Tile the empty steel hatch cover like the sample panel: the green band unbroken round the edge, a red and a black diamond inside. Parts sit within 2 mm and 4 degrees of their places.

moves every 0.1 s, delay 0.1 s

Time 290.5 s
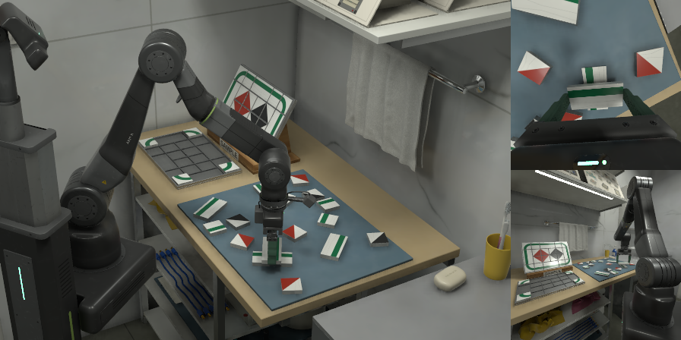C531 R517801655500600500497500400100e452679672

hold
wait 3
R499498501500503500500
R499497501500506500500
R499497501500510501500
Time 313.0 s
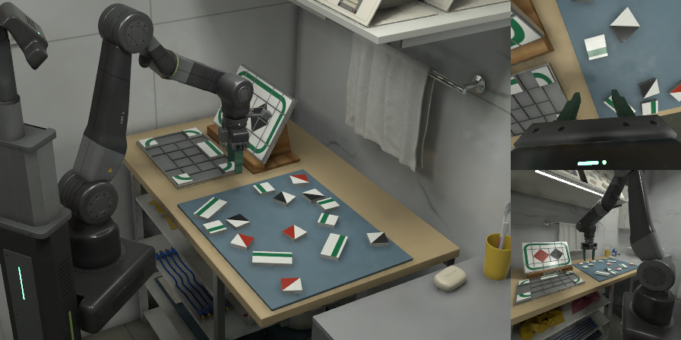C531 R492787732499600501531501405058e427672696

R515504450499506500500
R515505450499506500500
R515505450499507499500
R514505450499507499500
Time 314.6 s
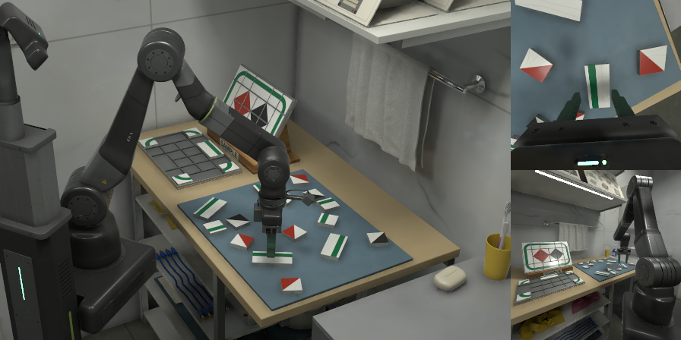C531 R517802655500600501497501400058e452679672

R500510499
R499508501
R499506501
R499505501
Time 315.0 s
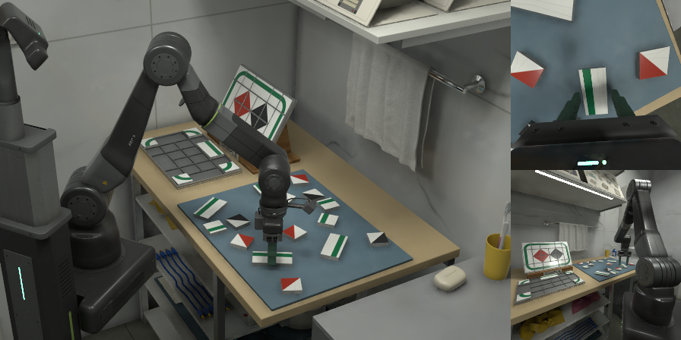C531 R517806654500600500497500400058e455681672

R499504501
hold
hold
R500499500
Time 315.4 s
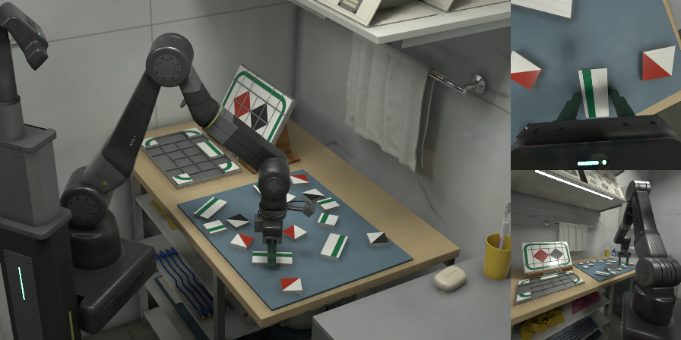C531 R517807654500600500497500400058e456681672

hold
R499500500500500500460
R499500500500500500460
R499499500499500500460
hold
R499499501500500500460
R499499500500500500490
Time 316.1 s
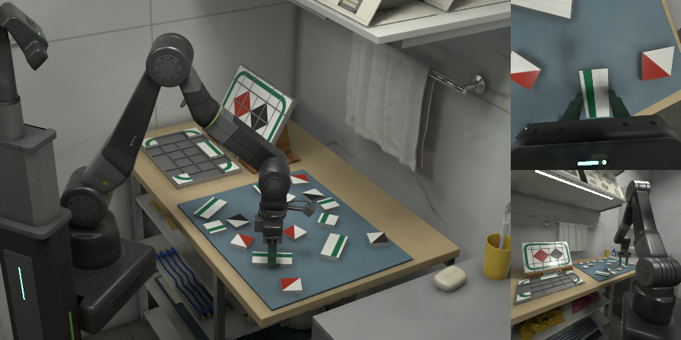C531 R517807654500600500497500400047e456681672

R499498500500500500490
R499491501500500500490
R499484503
R494481513500499499500
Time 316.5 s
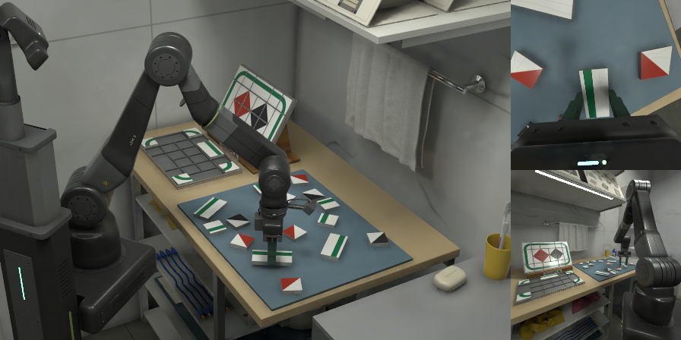C531 R517805655500600500497500400048e455681672

R487483526500498500500
R481487539500496500500
R478490546500495500500
R476493549501495500500
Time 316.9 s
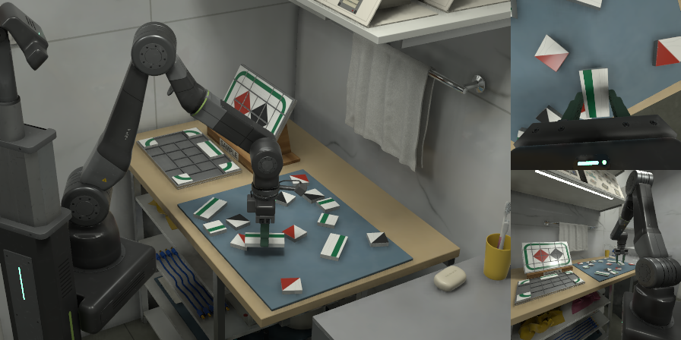C531 R511799667500600499501499400048e446676676

R476494550501495500500
R476495551500495500500
R475496551500496500500
R475497550501496500500
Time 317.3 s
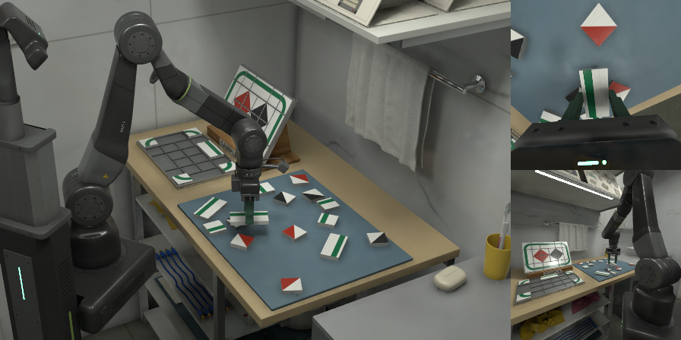C531 R501797688500600499508499400048e436673683

R476497550501495500500
R476497551501495500500
R476498551501495501500
R476499550501495501500
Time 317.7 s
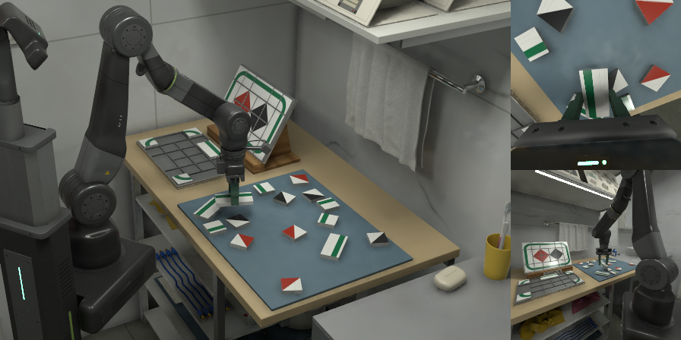C531 R489796712500600500516499401048e427671691

R476499551501495500500
R475499551500495500500
R475499551500495500500
R476499551501495500500
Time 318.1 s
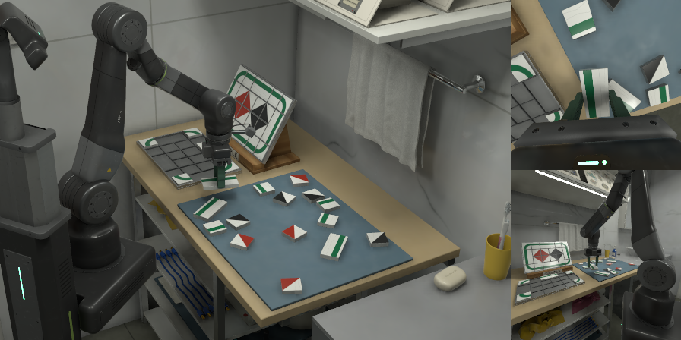C531 R478796733501600499523499403048e423671698

R476499551501495501500
R476500550501495501500
R476501551501495500500
R476501551501495500500
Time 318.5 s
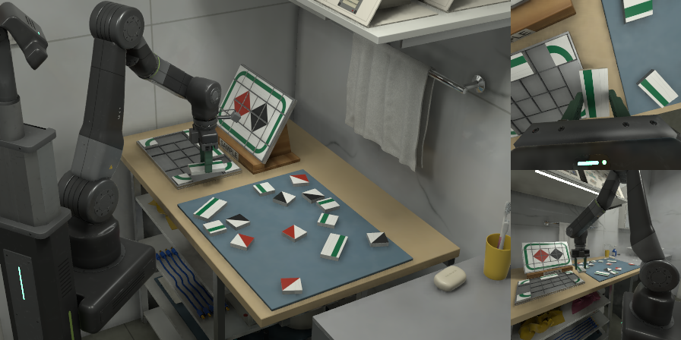C531 R469796752500600500530500404048e421673704

R476501551500496500500
R477501550500496500500
R477501550501495501500
R476502550501495501500
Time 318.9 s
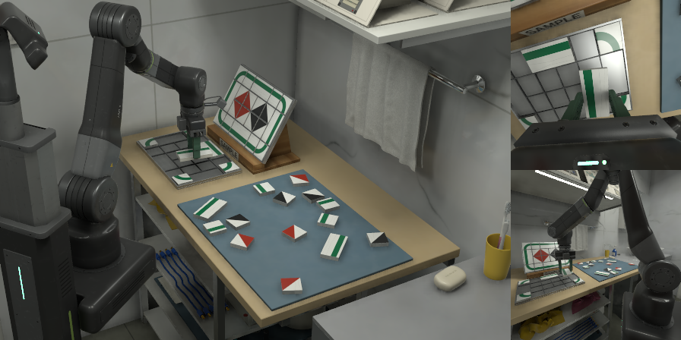C531 R457797776500600499537499407048e417677718

R476502551501495500500
R476503550500495500500
R477503549501495500500
R477505548501495500500
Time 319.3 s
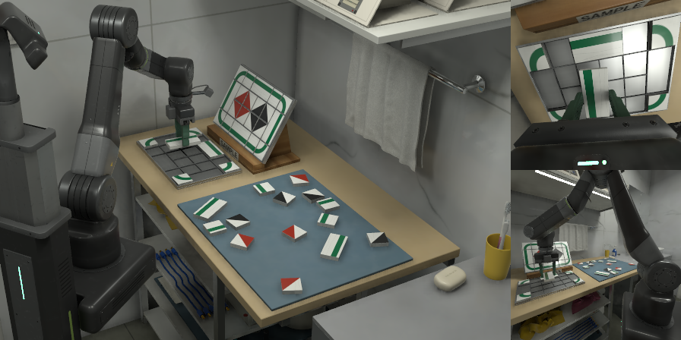C531 R448798795500600499543499410048e415682728

R478505545501496500500
R481506538500496500500
R485506530
R490507521501498500500
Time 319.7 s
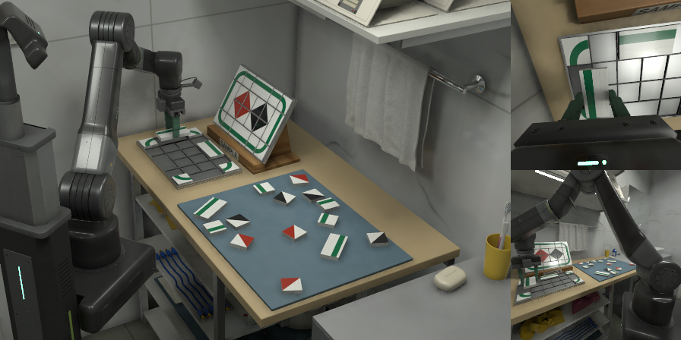C531 R438801813501600499548499412048e411690740

R494507513
R498504505
hold
hold
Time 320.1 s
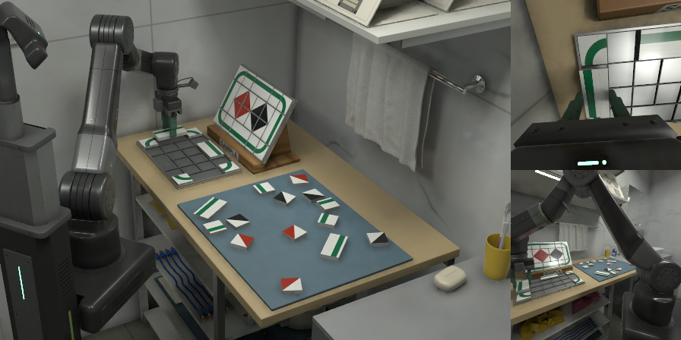C531 R436803818501600500549500413048e410694745

hold
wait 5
R501501499500499501500
R502504498
R501506498
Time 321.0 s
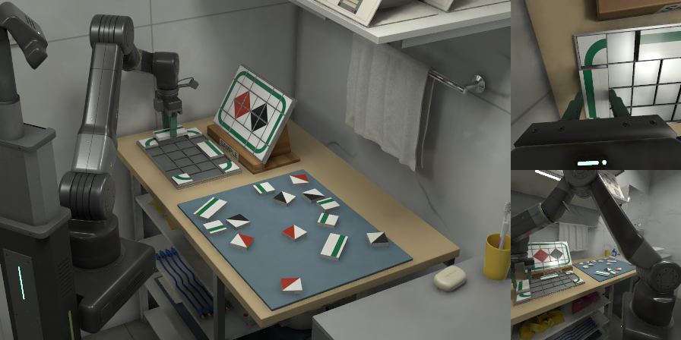C531 R436804818500600500550500413048e410694745

R500506499
R500505499
R500504499
R500503499
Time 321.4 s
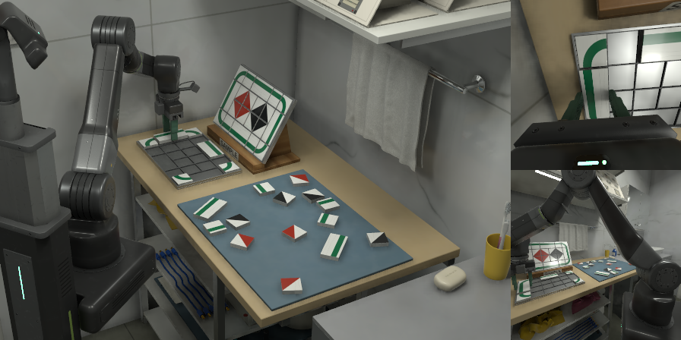C531 R437807817500600500550500413048e411695746

R500502499
hold
hold
R500499499
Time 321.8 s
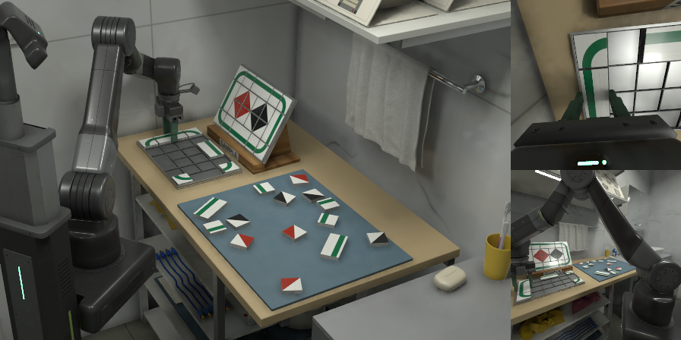C531 R437808817499600500550500413048e411696746

hold
R500499499500500500510
hold
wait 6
R500498499
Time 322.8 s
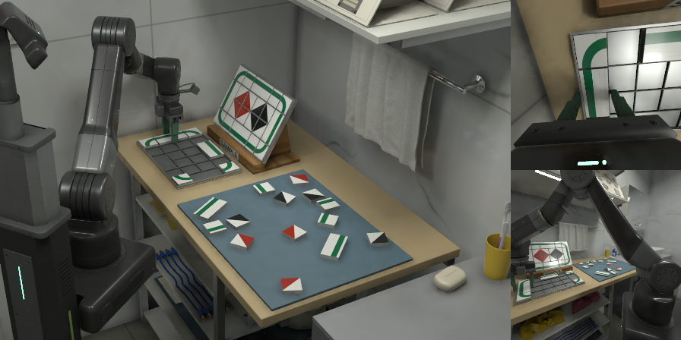C531 R437808817500600500550500413058e411696746

R500491499
R502484497
R509482487500498500500
R518485476500497500500
